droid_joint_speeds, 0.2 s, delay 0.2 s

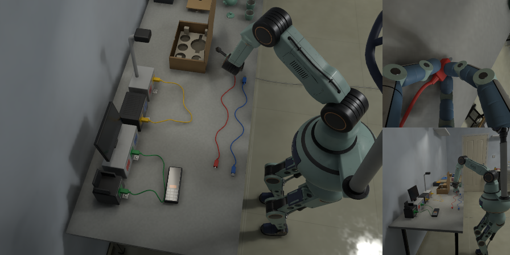R joints 38 52 104 76 -37 37, 334 -488 21, -8 -74 -67, -89 -25 37, 9, tips 0 -17 146, 4 3 145, -14 9 146. Torso joints 287. Base. Camera 446 743 1338, 4 -53 -85, -100 -9 1

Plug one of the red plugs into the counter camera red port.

[-0.17, -0.37, 0.43, -0.19, -0.06, 0.16, 1.00, 0.000, 0.006, -0.002, 0.004, 0.003, 0.007, 0.005, -0.005, -0.003, 0.000, 0.000, 0.000, 0.00]
